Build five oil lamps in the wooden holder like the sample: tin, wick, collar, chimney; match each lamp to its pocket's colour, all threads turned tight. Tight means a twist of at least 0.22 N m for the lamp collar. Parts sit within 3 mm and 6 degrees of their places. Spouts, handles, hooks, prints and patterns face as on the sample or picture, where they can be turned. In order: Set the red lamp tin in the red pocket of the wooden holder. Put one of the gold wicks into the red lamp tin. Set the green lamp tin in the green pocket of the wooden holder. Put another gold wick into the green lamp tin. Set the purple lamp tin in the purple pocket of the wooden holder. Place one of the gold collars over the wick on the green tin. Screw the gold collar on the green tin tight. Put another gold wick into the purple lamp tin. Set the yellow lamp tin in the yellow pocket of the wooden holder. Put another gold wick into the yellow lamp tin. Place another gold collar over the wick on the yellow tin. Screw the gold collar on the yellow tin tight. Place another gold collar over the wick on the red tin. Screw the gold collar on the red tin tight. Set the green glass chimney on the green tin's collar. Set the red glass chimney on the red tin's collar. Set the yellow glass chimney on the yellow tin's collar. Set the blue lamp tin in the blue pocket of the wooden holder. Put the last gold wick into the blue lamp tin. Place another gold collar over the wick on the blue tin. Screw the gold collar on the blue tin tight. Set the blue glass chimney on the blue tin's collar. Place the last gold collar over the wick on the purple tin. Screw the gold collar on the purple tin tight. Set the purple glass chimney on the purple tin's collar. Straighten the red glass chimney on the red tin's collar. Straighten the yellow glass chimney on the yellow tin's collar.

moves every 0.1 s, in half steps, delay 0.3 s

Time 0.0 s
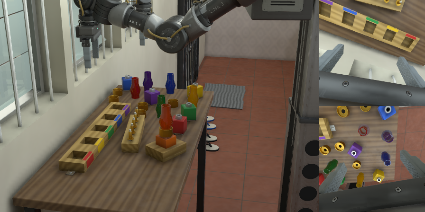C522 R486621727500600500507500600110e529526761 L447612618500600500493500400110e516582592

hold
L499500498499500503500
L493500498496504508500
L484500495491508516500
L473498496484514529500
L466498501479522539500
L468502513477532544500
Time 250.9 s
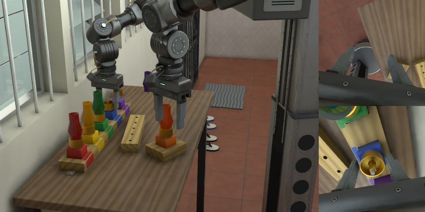C522 R455664647500600500406499535055e493577690 L511627525500600500429500571068e542530483

R502500500500388500500
R500500500500388500500
R500500500500388500500
R500498500500386500500
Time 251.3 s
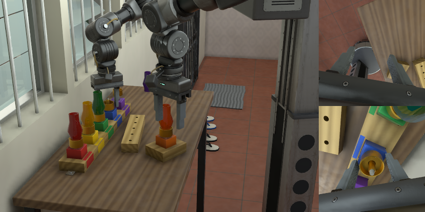C522 R455664646500600500414500449055e490572689 L511627525500600500429500571068e542530483

R500500500500388500500
R500498500500388500500
R500500500500388500500
R500500500500388500500
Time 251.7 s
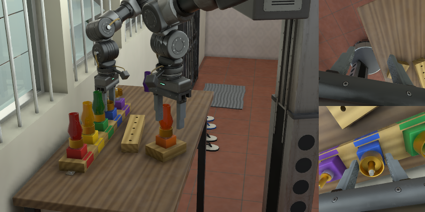C522 R455664646500600500466500406055e488568689 L511627525500600500429500571068e542530483

R500500500500388500500
R500498500500388500500
R500498500500386500500
R500500500500388500500
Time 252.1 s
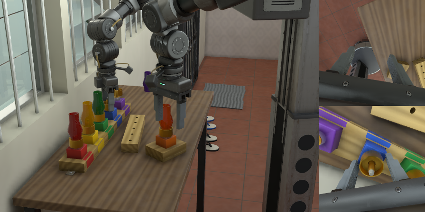C522 R455664647500600500553500415055e486563688 L511627525500600500429500571068e542530483

R500500500500390500481
R500500502500388500500
R500498500500396500500
R500500500500432500500
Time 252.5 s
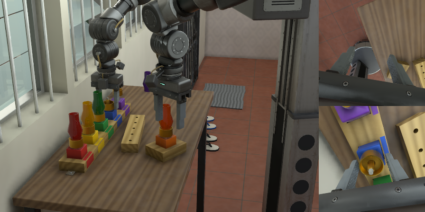C522 R455664646500600500597500478055e484558686 L511627525500600500429500571068e542530483

R500500502502472500500
R500500502502496500492
hold
hold
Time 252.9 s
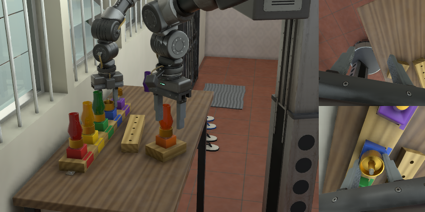C522 R455664646500600500590500544043e482554684 L511627525500600500429500571068e542530483

hold
hold
R500500502500546500490
R500500500500590500500
R500500500500612500500
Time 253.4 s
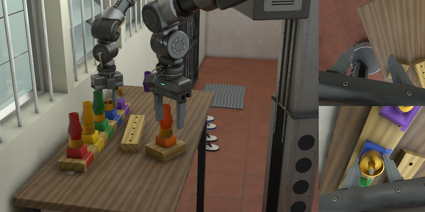C522 R455664646500600500589500546043e482554684 L511627525500600500429500571068e542530483

R500500502500616500500
R500500502500618500500
R500500500500616500500
R500500500500618500500
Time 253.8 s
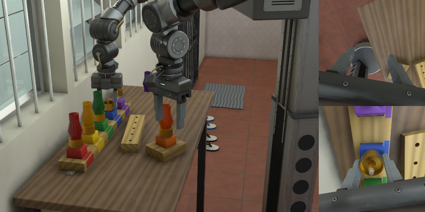C522 R455664646500600500599500488043e484557685 L511627525500600500429500571068e542530483

R500500500500618500500
R500500500500618500500
R500500500500616502500
R500500500500616502500
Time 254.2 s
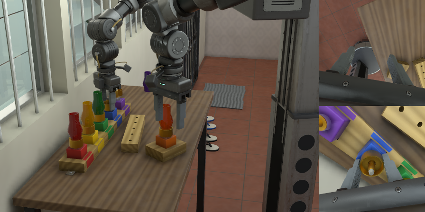C522 R455664646500600500559500419043e486563687 L511627525500600500429500571068e542530483

R500500500500616500500
R500500500498616500500
R500500500500618502500
R500500500500620500500
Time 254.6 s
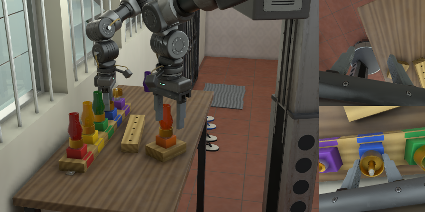C522 R455664646500600500481500402043e488568689 L511627525500600500429500571068e542530483

R502500500500616500500
R500500500500600500500
R500502500500584500500
R500502500500558500500
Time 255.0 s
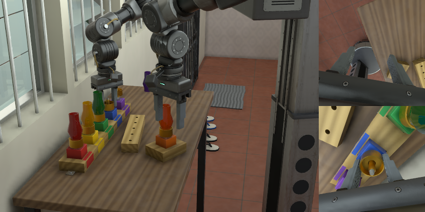C522 R455664647500600500416500445043e490572689 L511627525500600500429500571068e542530483

R500502500500540500500
R500502500500524500500
hold
hold
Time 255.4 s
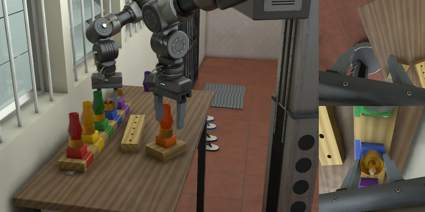C522 R455664647500600500400500493044e492575690 L511627525500600500429500571068e542530483

R500502500500536500500
R500502500500572500500
R500502500500592500500
R500500500500594500500
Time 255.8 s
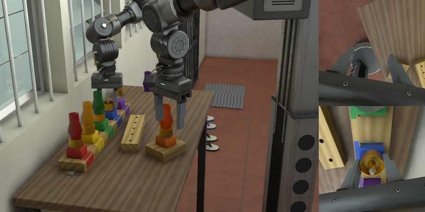C522 R455664647500600500400500501043e492576689 L511627525500600500429500571068e542530483

R500500500500592500500
R500500500500590500500
R500502502500580500500
R500502502500564502500
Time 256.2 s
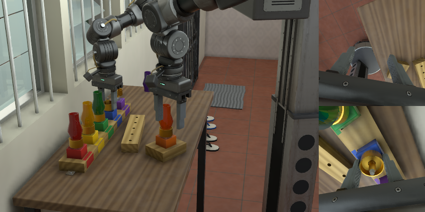C522 R455664646500600500419500558043e494578689 L511627525500600500429500571068e542530483

R500502500500544502500
R500500500500532500500
R500500500500518500500
hold
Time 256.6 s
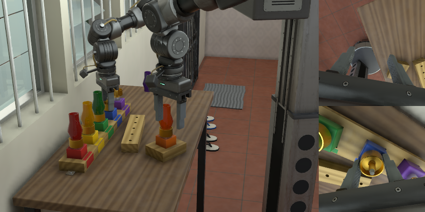C522 R455664647500600500456500590044e496581689 L511627525500600500429500571068e542530483

R500500500500504500500
hold
hold
R500500500500502500512
hold
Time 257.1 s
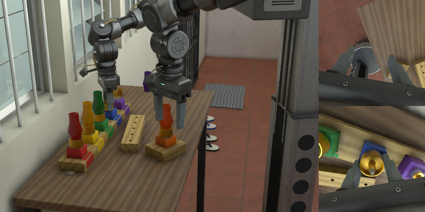C522 R455664647500600500465500594043e497582689 L511627525500600500429500571068e542530483

hold
hold
hold
hold
R500490500
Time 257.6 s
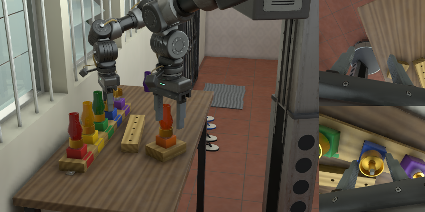C522 R455664647500600500466500594055e497582689 L511627525500600500429500571068e542530483

R500474502500498500500
R500456502500494500500e482476514
R500442502500490502500e463448525
R502438504500488500500e453426532
R510434513500484498500e455420542
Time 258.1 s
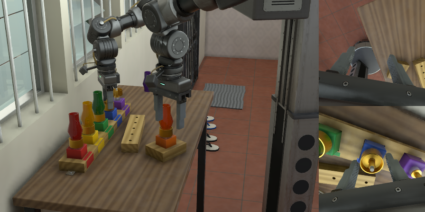C522 R455661647500600500465500594055e496581689 L511627525500600500429500571068e542530483

R524430533500476498500e461418563
R539428556500466498493e470418586
R551446579502462498500e486426600
R559466590502462498500e496432603
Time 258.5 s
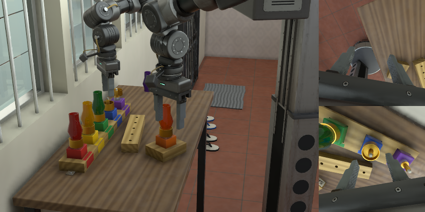C522 R456648648499600500456500590055e489569696 L511628525500600500429500571068e542530483

R563482595500462498500e506438602
R565492595500462498500e514440599
R565500593500462498500e521448590
R563504595500462498500e531464589
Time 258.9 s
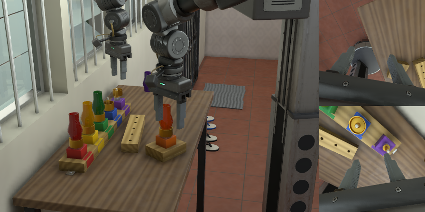C522 R466638664499600500435499576048e485554715 L511627525500600500429500571068e542530483

R563508595500462498500e543484590
R563512593500464498500e551496589
R563516593500464498500e556498586
R561516594500462498500
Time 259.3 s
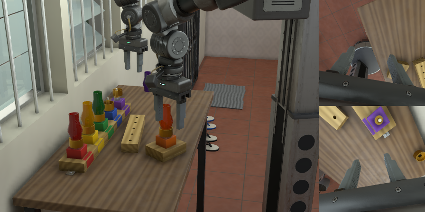C522 R479638683499600500417499556048e489544734 L511628525500600500429500571068e542530483

R559516592500462500500
R561520592500462500500
R561522592500464500500
R559524592500464500500
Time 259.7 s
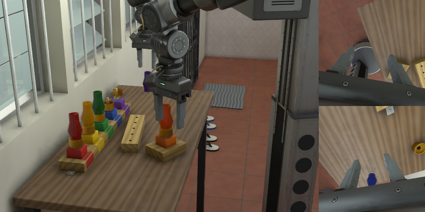C522 R491641702500600500405500532048e500543752 L511627525500600500429500571068e542530483

R559528590500462500500
R559532588500462500500
R554536580500462500500
R544538565500466500500
